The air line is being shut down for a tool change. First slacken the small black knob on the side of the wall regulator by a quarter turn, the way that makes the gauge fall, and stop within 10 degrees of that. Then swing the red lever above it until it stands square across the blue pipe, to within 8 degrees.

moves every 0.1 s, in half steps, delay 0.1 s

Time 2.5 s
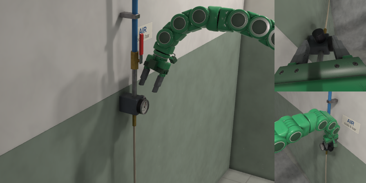C522 R509675693463592488578523442060e597600677

R489508501501486509500
R496504501501494504500
hold
R499500502
R499498502500500500500
hold
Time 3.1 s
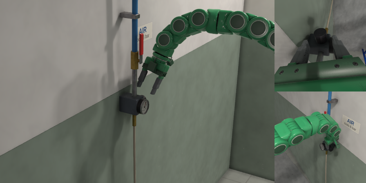C522 R507677693460591485582528449060e597603679

R498506499
R494516498
R489528496
R483540495
R483542493
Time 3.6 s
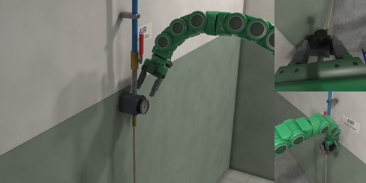C522 R506680693460591485582528449060e595605679

R485538493
R487528494
R491518495
R496508499
hold
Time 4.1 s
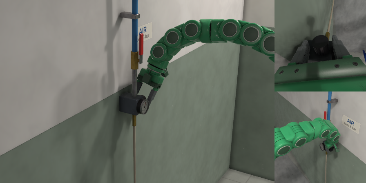C522 R502690691461591485582527449060e591610679

R500500500500500500460
R500500500500500500460
R500500500500500500460
R497498501499500502460
hold
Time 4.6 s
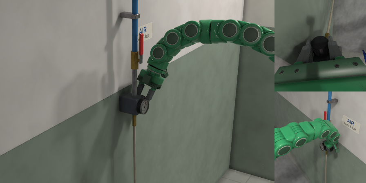C522 R502690691461591485582527449040e590610679

hold
R497498501501500503500
hold
R497498501504500508500
R496498501507500511500
R496498501508500513500
R495498503510500516500
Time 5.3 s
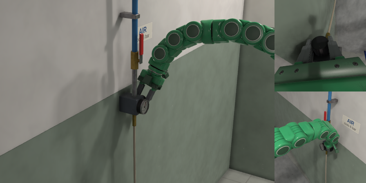C522 R502690691457589487581531450040e593609679

R495498503512500521500
R495498503514500523500
R495498503515500526500
R495498503516500528500
R495496503518502531500
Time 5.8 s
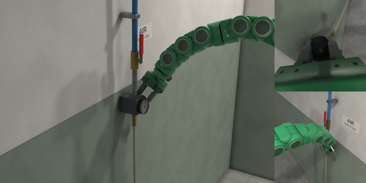C522 R502690691442581496573551455040e601607678

R495496503518502531500
R495496503518500531500
R495496503518500531500
R495496503518500529500
R495496503518500529500
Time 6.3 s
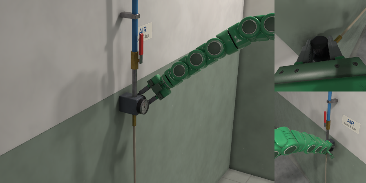C522 R501689692422562509556576466040e609608678

R496496501518500531500
R496496501518500531500
R496496501518500529500
R496496501518500529500
R496496501518500529500
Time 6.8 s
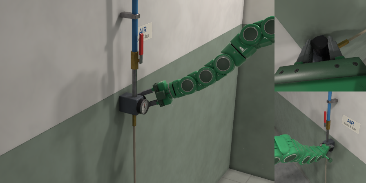C522 R501689692408536517532593480040e611617680

R495496503518500529500
R495496503518500529500
R495496503518500529500e478550510
R495496503518500529500
R495496503517500526500
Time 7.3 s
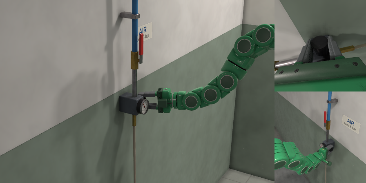C522 R501688692402506521505600497040e607629682

R495496503517500526500
R495498503516500524500
R495498503512500521500
R495498503510500516500
R495498503508500513500
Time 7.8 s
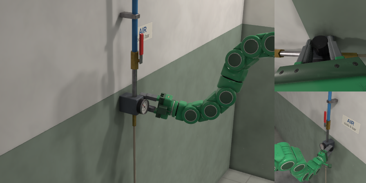C522 R501687692404480520482598511040e600641682

R495498503507500511500
R495498503504500508500
R495500503503500505500
hold
hold
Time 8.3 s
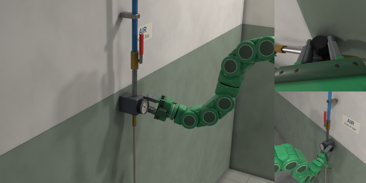C522 R501687692406471519474595516040e596646682

R495500503500500500520
hold
hold
hold
hold
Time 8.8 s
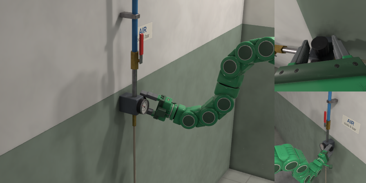C522 R501687692406471519474595516060e596646683

R506502500503500497500
R515504499506502494500
R529504495512504487500e524474497
R540500492519506481500
R543494491522506476500
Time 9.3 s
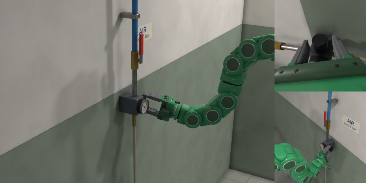C522 R505688691405476519481595523060e598644682

R537490489526506472500
R527476488527506473500
R519464485527506475500
R514458481527506475500e533422441
R510448480527506473500e536418434
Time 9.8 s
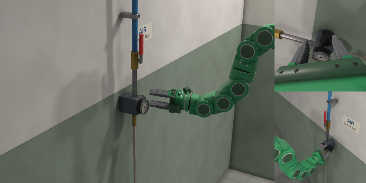C522 R513682687402494521505589546060e607626671

R502440480527506473500e534418425
R498430479529506476500
R495426477529504476500
R493416477528504477500
R490414478528506477500e530438407
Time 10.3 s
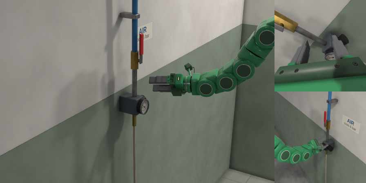C522 R513664682404511526526569567060e616605650

R490412480529506476500
R488410479527506475500
R487412481526506477500
R484412484528504477500
R483416488531504476500
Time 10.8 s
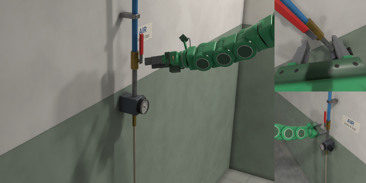C522 R509640676409524535542542580060e622591626

R481422494529504476500
R481432500528506477494
R479444506528506479500
R478456510524504483500
R482472511517502486500
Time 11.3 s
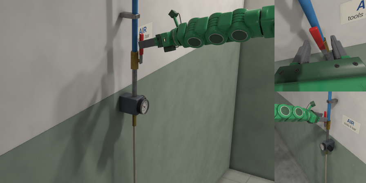C522 R504622676417532546551509585054e621585618

R489486509511502491500
R494496505
R497500501
R499500502500500500500
hold
R500500500500500500460
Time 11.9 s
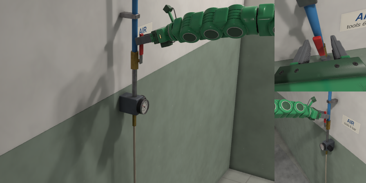C522 R502619677420534549553501585054e618585618

R497500497500500500460
R494500494500500500460
R495500494500500500463
hold
R500500500497500501500
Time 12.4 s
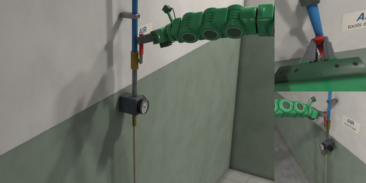C522 R501619676420534549553500585020e617585618

R501500503492500504500
R505502510484500510500
R510502516477502514500
R513504519471502518500
R514506521466502521500
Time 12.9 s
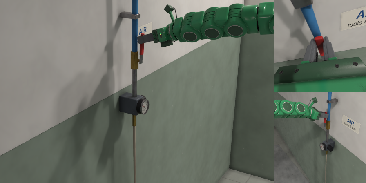C522 R502619678418533546552510585020e619584621

R516510524462502521500
R516512524462500521500
R514514521462500520500
R513516519462500521500
R513518519460500521500
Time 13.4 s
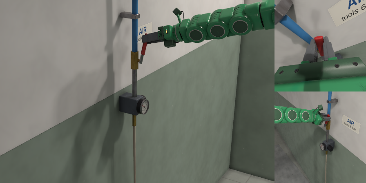C522 R506621684412529537547543577020e625581634

R512520516460500521500
R512522516460500521500e526508584
R510522514462498520500
R509524511462498520500
R508524509462498520500
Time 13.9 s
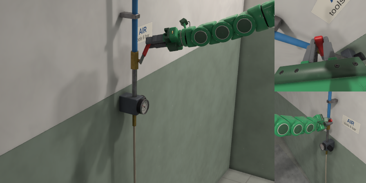C522 R509626690407522529535573558020e631582653

R506526506462498521500
R506528506462498521500
R505528504462498521500
R504528501462498521500e520566584
R503528499462498520500e517574579
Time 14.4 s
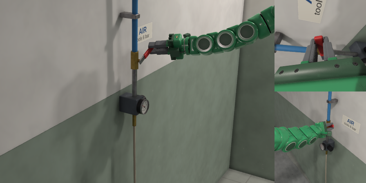C522 R511632693404512524519593532020e636592673

R501526496464496520500e515578572
R499524496467496519500e511576558
R500520494472496516500e506568546
R498514493479498512500e505554531
R498508493487498508500
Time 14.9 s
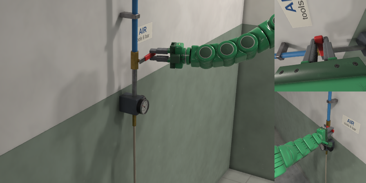C522 R512639695403502522503600505020e639610689

hold
R498502493495498503500
hold
hold
R498500493497498501530
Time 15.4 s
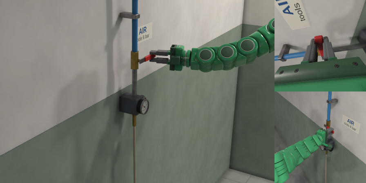C522 R512640695403500522500600500020e640614691

hold
hold
hold
R500498500497498501540
R511498497499500502540
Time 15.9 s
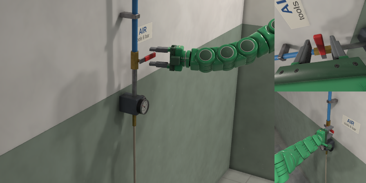C522 R512640694402500522499600499050e639614691

R527498494500500500530
R553494492
R578486487e575486503
R587480484
R581476488
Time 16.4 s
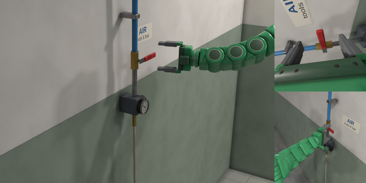C522 R523639692402499521499600498094e650613692

R562478490
R537482495
R518492495
R507498498
hold
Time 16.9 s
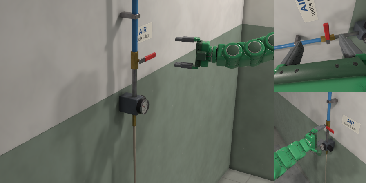C522 R537634690402500521499600498094e664608689

hold
hold
hold
hold
hold
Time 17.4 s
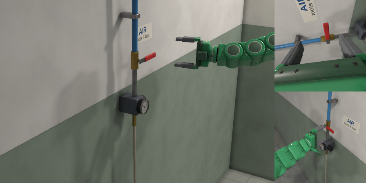C522 R537634690402500521499600498094e664608689

hold
hold
hold
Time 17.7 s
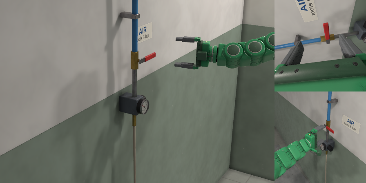C522 R537634690402500521499600498094e664608689

hold
hold
hold
hold
hold
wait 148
done
